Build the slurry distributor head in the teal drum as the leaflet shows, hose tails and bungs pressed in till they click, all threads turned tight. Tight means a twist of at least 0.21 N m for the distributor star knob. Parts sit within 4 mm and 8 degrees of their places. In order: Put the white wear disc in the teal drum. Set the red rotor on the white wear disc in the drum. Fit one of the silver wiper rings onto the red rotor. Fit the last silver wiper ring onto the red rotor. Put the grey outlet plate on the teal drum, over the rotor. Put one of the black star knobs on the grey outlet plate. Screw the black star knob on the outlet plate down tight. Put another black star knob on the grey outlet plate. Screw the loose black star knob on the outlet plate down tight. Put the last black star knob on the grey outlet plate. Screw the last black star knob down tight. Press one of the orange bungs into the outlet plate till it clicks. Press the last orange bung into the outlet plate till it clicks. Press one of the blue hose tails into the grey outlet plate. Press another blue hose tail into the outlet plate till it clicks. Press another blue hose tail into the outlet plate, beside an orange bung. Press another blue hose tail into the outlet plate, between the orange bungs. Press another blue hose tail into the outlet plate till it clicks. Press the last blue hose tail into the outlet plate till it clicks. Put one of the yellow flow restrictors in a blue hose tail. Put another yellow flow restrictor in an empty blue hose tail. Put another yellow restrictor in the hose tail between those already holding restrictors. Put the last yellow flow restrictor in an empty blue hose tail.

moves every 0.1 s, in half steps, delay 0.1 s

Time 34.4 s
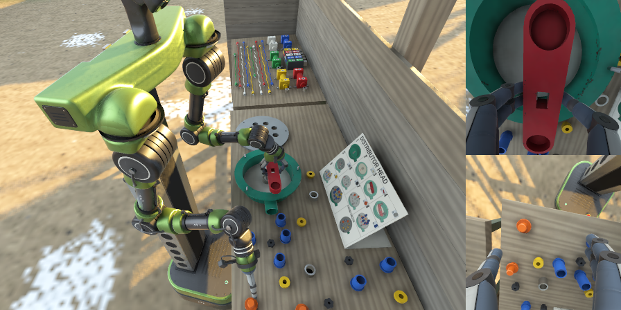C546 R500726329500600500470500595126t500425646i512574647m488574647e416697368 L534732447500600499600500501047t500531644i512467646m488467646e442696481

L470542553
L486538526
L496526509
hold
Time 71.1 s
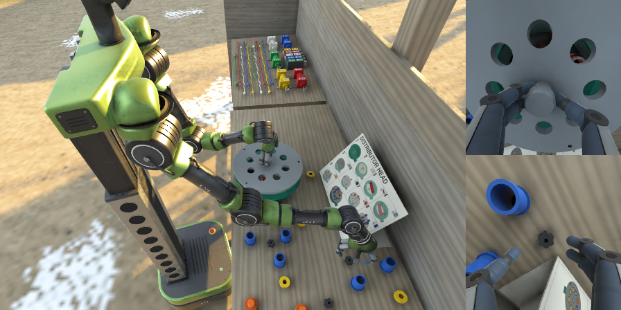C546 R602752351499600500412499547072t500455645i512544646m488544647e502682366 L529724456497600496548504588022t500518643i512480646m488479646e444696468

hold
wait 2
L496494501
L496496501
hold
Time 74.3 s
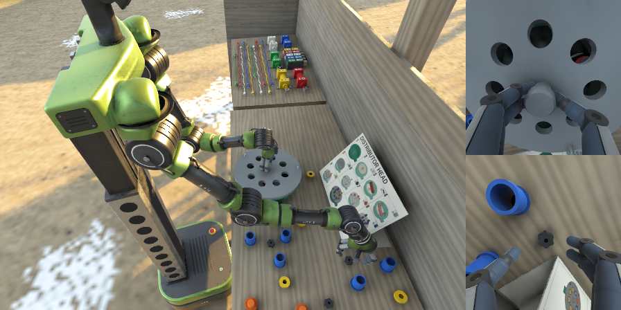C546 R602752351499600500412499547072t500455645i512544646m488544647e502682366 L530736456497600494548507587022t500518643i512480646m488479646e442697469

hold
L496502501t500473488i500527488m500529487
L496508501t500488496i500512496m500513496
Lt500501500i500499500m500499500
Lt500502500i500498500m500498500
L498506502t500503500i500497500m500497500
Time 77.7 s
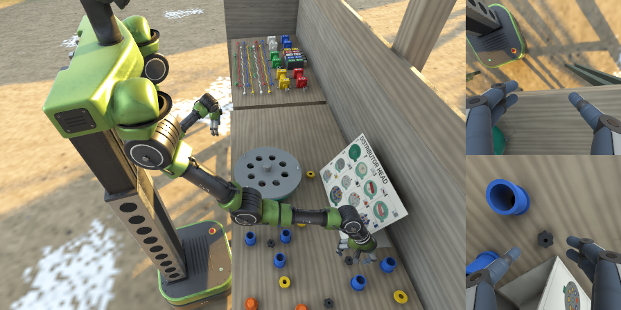C546 R602752351499600500412499547072t500455645i512544646m488544647e502682366 L461735536500600499513501599079t500549645i512453647m488452647e398698459

L417516580500476500500
L422516575500478500500
L430512569502480500500
L444510551502486502500
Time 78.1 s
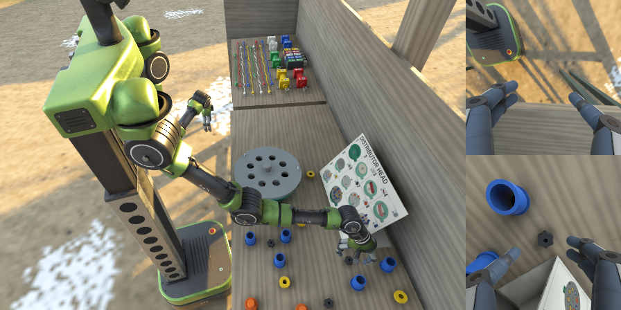C546 R602752351499600500412499547072t500455645i512544646m488544647e502682366 L449738547501600499502501600079t500549645i512453647m488452647e404698458

L459506536502490502500
hold
hold
hold
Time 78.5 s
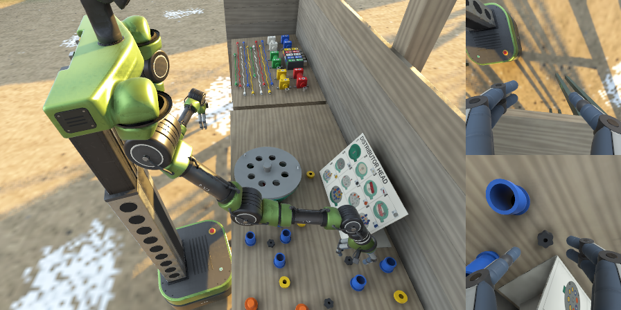C546 R602752351499600500412499547072t500455645i512544646m488544647e502682366 L442739554500600499495501600079t500549645i512453647m488452647e407699460

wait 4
L498500500
hold
hold
R496512499500500498500t500508500i500491500m500492500
R493528496t500512500i500488500m500488500
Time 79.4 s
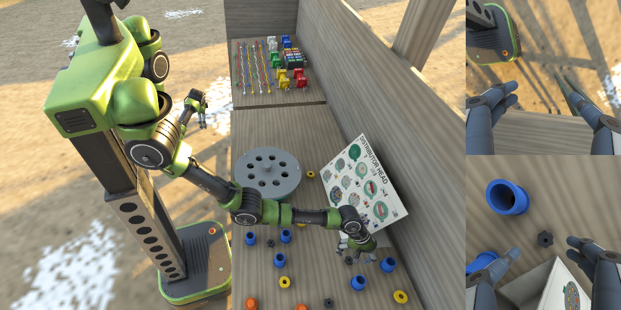C546 R602752351499600500412499547070t500456646i512543646m488543647e502682366 L442739554500600500495500600079t500549645i512453647m488452647e407699460

R493542496t500512500i500488500m500488500
R493544496t500512500i500488500m500488500 L498500500
R496536499t500512500i500488500m500487500
R496526499t500512500i500488500m500487500
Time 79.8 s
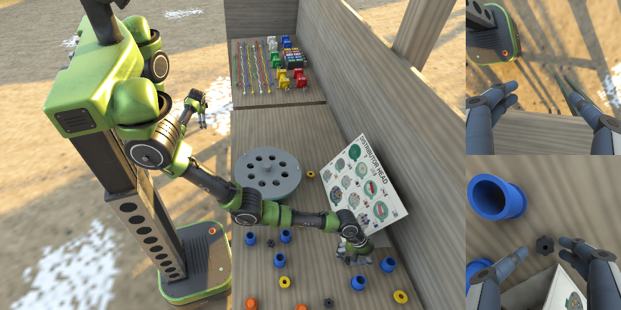C546 R601759351500600501412500547040t500471646i512528646m488528647e502681366 L442739554500600500495500600079t500549645i512453647m488452647e407699460

R498514500t500512500i500488500m500488500
R498506500t500505499i500497500m500496499
Rt500517493i500488496m500486495
Rt500530483i500477489m500475488
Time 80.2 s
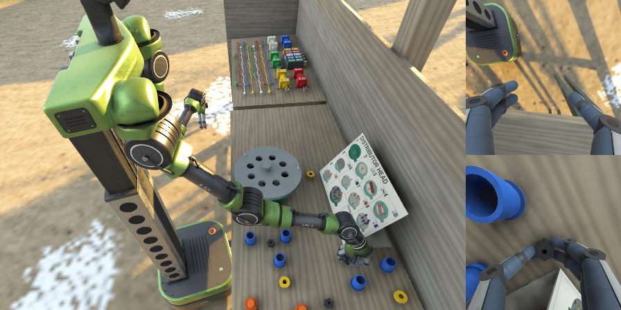C546 R601761351500600500412500547025t500478646i512521647m488521647e503681366 L442739554500600500495500600079t500549645i512453647m488452647e407699460

Rt500537477i500470486m500468485
Rt500535479m500469485
Ri500469486m500467484
hold
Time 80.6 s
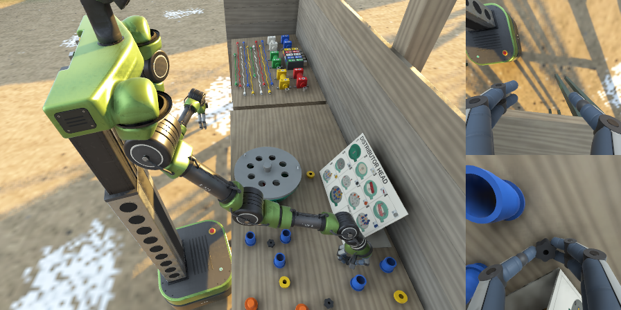C546 R601761351500600501412500547021t500482643i512520646m488520646e503681366 L442739554500600500495500600079t500549645i512453647m488452647e407699460

R498486500
R498466500
R493438515498502500500
R485414540500506500500
R476406575500508500500 L498500502
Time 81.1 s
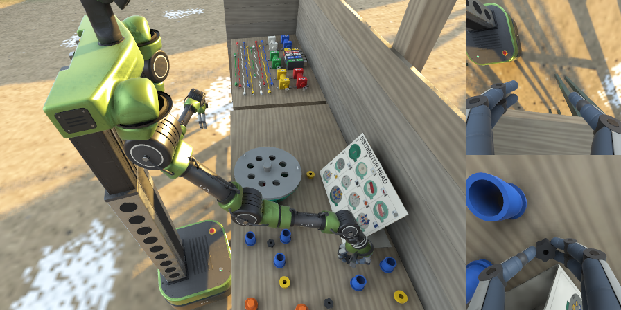C546 R601757351500600500412500547021t500482643i512520646m488520646e502682366 L442739554500600500495500600079t500549645i512453647m488452647e407699460

R464414609502510502500
R457428634502510502500
R454440648502510502500
R453448651502510502500
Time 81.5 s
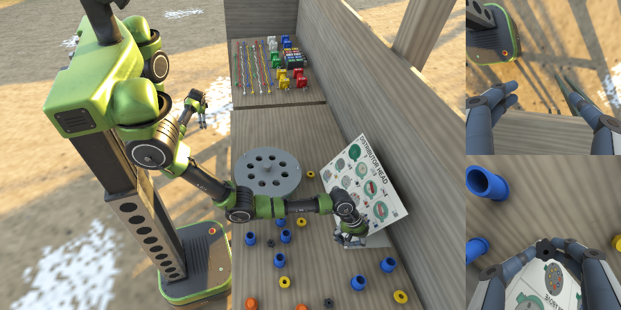C546 R596742369500600501415499552021t500482643i512520646m488520646e494687374 L442739554500600500495500600079t500549645i512453647m488452647e407699460

R452450653502510502500
R451456653501512504500
R450460655502512502500
R450466657502512502500t500533482i500469485
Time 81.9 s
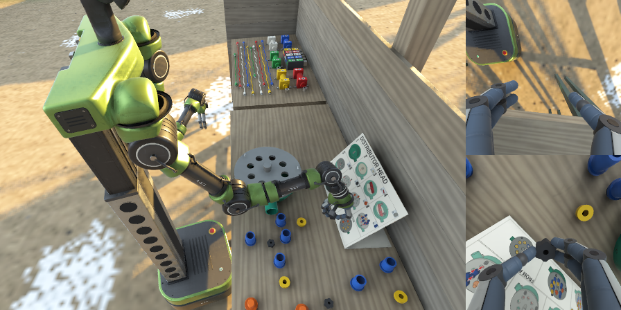C546 R588735393498600501418498557021t500482643i512520646m488520646e491688383 L442739555500600500495500600079t500549645i512453647m488452647e407699460

R449472659502510500500
R449478659502510500500
R449484659502510500500
R450488657502510502500
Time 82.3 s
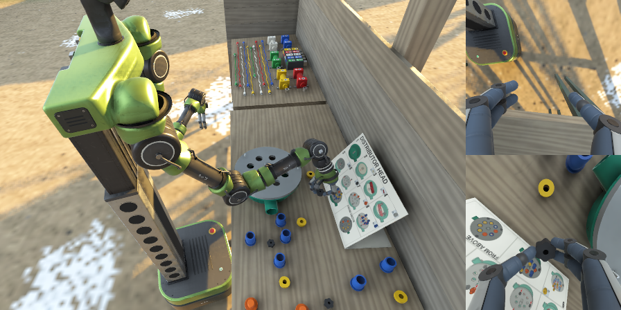C546 R580731419498600501422498562021t500482643i512520646m488520646e490686394 L442739555500600500495500600079t500549645i512453647m488452647e407699460

R450490657502510502500
R454492648502510500500
R457494634500510500500
R465502607
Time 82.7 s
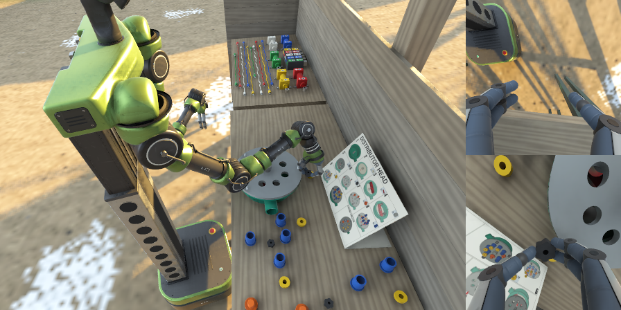C546 R572729444498600502426497567021t500482643i512520646m488520646e491681406 L442739555500600500495500600079t500549645i512453647m488452647e407699460

R474510574502504500500
R484514544502502500500
hold
R496504507
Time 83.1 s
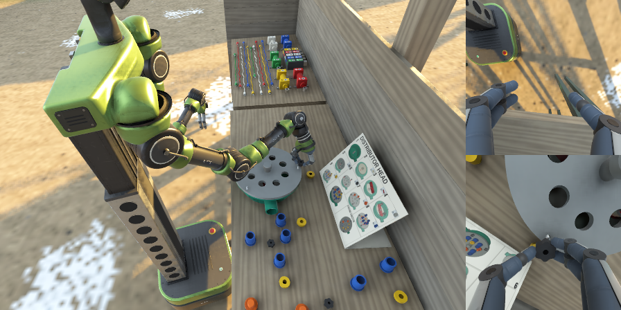C546 R568731456498600502427497569021t500482643i512520646m488520646e492678411 L442740555500600500495500600079t500549645i512453647m488452647e407699460

hold
hold
hold
hold
hold
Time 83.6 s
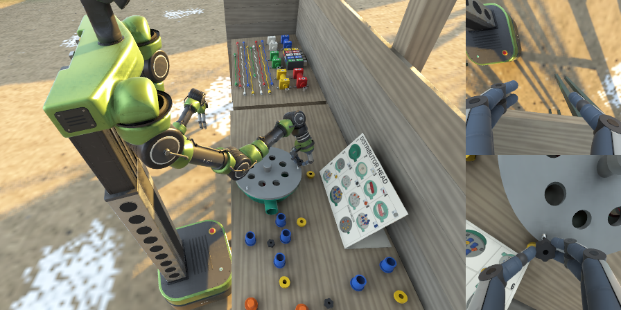C546 R568731457498600502427497569021t500482643i512520646m488520646e492678411 L442740555500600500495500600079t500549645i512453647m488452647e407699460

R499498496
R499500494
hold
Rt500532482i500468484m500467483
hold
R498498498
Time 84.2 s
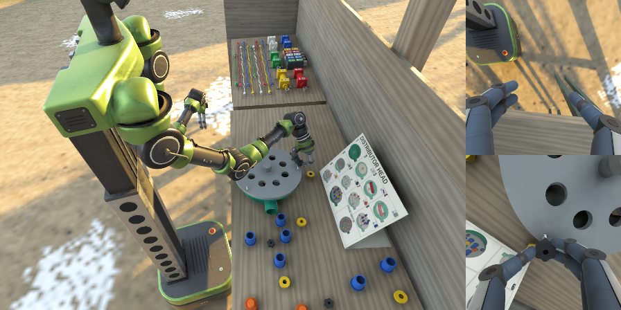C546 R568732457498600502427497569021t500482643i512520646m488520646e492678411 L442740555500600500495500600079t500549645i512453647m488452647e407699460

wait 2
R495498495502500500500
R491498492505500503500
R488500489507500506500
R488502489
R491508492503500503500
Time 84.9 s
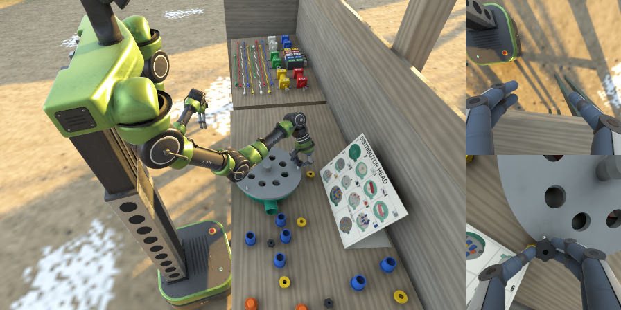C546 R567731456496600505427494569021t500482643i512520646m488520646e491679410 L442740555500600500495500600079t500549645i512453647m488452647e407699460

R495512495
R498512498
R498514498
R498514498
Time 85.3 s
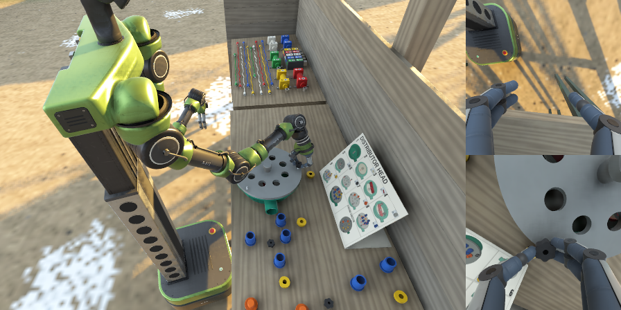C546 R567733455495600506427493568021t500482643i512520646m488520646e490680409 L442739555500600500495500600079t500549645i512453647m488452647e407699460

R498512498
hold
hold
hold
